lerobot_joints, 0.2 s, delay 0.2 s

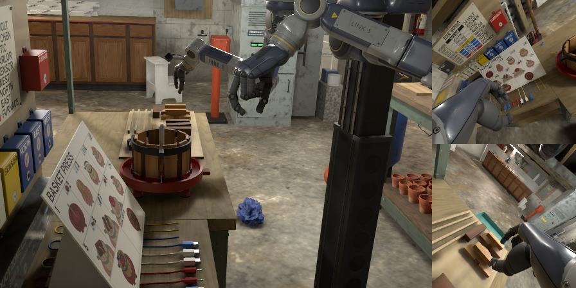R joints 91 39 -47 78 -2 -69 42, 310 -721 155, 2 -17 -99, 12 -98 17, 22, tips 25 20 125, 21 73 126, 5 41 64, -18 143 99, -38 123 85. L joints 93 87 -67 130 80 -80 37, 371 298 351, 0 0 -100, -100 1 0, 28, tips 15 -26 125, 24 -69 125, 6 -68 125, -9 -40 66, -21 -39 60. Torso joints 729. Base. Camera 725 1230 621, -27 -90 -34, -96 27 4
{"right_j1.pos": 90.9, "right_j2.pos": 38.9, "right_j3.pos": -46.9, "right_j4.pos": 77.7, "right_j5.pos": -2.0, "right_j6.pos": -68.5, "right_j7.pos": 41.9, "right_grip.pos": 23, "right_thumb_x.pos": 24.7, "right_thumb_y.pos": 19.5, "right_thumb_z.pos": 124.8, "right_index_x.pos": 20.7, "right_index_y.pos": 72.5, "right_index_z.pos": 125.9, "right_middle_x.pos": 5.2, "right_middle_y.pos": 40.6, "right_middle_z.pos": 64.4, "right_ring_x.pos": -17.5, "right_ring_y.pos": 143.2, "right_ring_z.pos": 99.0, "right_little_x.pos": -38.2, "right_little_y.pos": 123.1, "right_little_z.pos": 85.1, "left_j1.pos": 92.5, "left_j2.pos": 86.7, "left_j3.pos": -67.5, "left_j4.pos": 130.2, "left_j5.pos": 79.8, "left_j6.pos": -79.8, "left_j7.pos": 36.9, "left_grip.pos": 29, "left_thumb_x.pos": 15.0, "left_thumb_y.pos": -25.6, "left_thumb_z.pos": 124.6, "left_index_x.pos": 23.8, "left_index_y.pos": -68.8, "left_index_z.pos": 125.3, "left_middle_x.pos": 6.0, "left_middle_y.pos": -68.0, "left_middle_z.pos": 125.4, "left_ring_x.pos": -9.5, "left_ring_y.pos": -40.2, "left_ring_z.pos": 65.9, "left_little_x.pos": -21.4, "left_little_y.pos": -39.1, "left_little_z.pos": 59.8, "t1.pos": 729.1, "forward.pos": 0.0, "left.pos": 0.0, "turn_left.pos": 0.0}

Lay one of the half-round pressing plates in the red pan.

{"right_j1.pos": 84.9, "right_j2.pos": 46.2, "right_j3.pos": -44.5, "right_j4.pos": 52.7, "right_j5.pos": -6.9, "right_j6.pos": -56.1, "right_j7.pos": 50.9, "right_grip.pos": 23, "right_thumb_x.pos": 24.0, "right_thumb_y.pos": 19.7, "right_thumb_z.pos": 124.7, "right_index_x.pos": 20.7, "right_index_y.pos": 72.7, "right_index_z.pos": 125.9, "right_middle_x.pos": 5.3, "right_middle_y.pos": 40.7, "right_middle_z.pos": 64.4, "right_ring_x.pos": -18.1, "right_ring_y.pos": 144.4, "right_ring_z.pos": 98.2, "right_little_x.pos": -38.2, "right_little_y.pos": 123.0, "right_little_z.pos": 85.2, "left_j1.pos": 92.4, "left_j2.pos": 86.6, "left_j3.pos": -67.7, "left_j4.pos": 130.2, "left_j5.pos": 79.7, "left_j6.pos": -79.8, "left_j7.pos": 36.9, "left_grip.pos": 29, "left_thumb_x.pos": 14.8, "left_thumb_y.pos": -25.7, "left_thumb_z.pos": 124.7, "left_index_x.pos": 23.8, "left_index_y.pos": -68.8, "left_index_z.pos": 125.3, "left_middle_x.pos": 6.0, "left_middle_y.pos": -67.2, "left_middle_z.pos": 125.4, "left_ring_x.pos": -9.5, "left_ring_y.pos": -40.1, "left_ring_z.pos": 65.4, "left_little_x.pos": -21.2, "left_little_y.pos": -39.1, "left_little_z.pos": 59.9, "t1.pos": 729.7, "forward.pos": 0.0, "left.pos": 0.0, "turn_left.pos": 0.0}
